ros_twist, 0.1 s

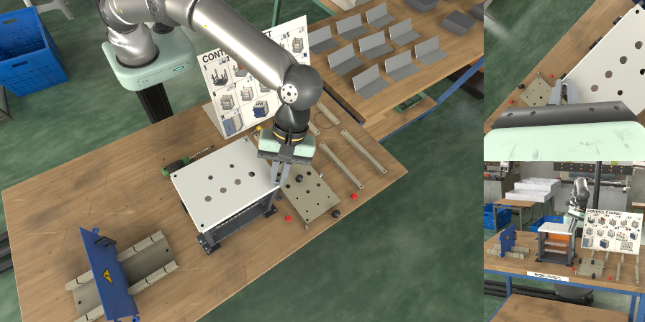R 789 115 239, 29 -24 -93, -65 -76 0, 9. Base. Camera 935 -81 750, -40 26 -88, 52 86 2

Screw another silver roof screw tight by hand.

twist: {linear: {x: 0.003, y: 0.005, z: 0.000}, angular: {x: 0.00, y: 0.00, z: -0.44}}
gripper: {position: 0.000}
cmd_vel: {linear: {x: 0.000, y: 0.000}, angular: {z: 0.00}}
